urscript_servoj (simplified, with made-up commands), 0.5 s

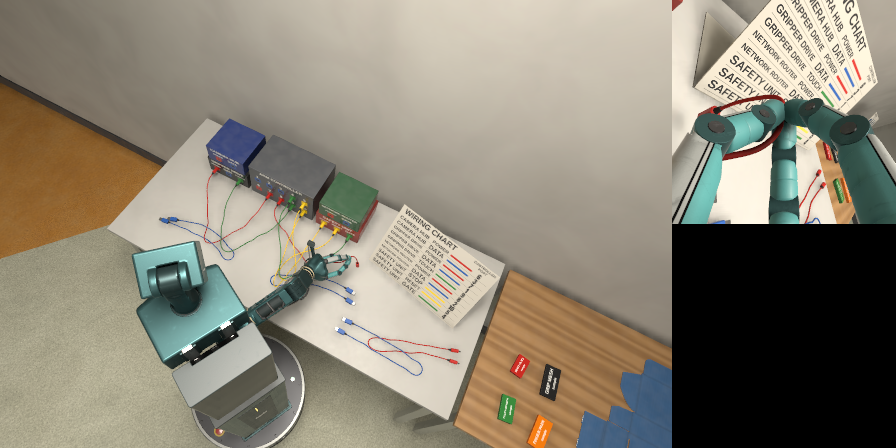R joints 95 1 111 33 -56 39, 66 -528 969, -22 -96 -16, -86 12 49, 0, tips 0 -7 154, 6 4 154, -5 3 153. Torso joints 680. Base. Camera -364 -35 2449, 34 -33 -88, -58 -81 8
servoj([1.6506, 0.0238, 1.9370, 0.5680, -0.9847, 0.6744])
rq_move(255)
set_thumb([0.000, -0.007, 0.154])
set_index([0.006, 0.004, 0.154])
set_middle([-0.005, 0.003, 0.153])
set_torso([0.680])
set_base([0.000, 0.000, 0.0000])

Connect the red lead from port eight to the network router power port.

servoj([1.5695, 0.0080, 1.8820, 0.3827, -0.8354, 0.8599])
rq_move(245)
set_thumb([0.000, 0.008, 0.146])
set_index([-0.012, -0.007, 0.142])
set_middle([0.010, -0.006, 0.142])
set_base([0.000, 0.000, -0.0004])
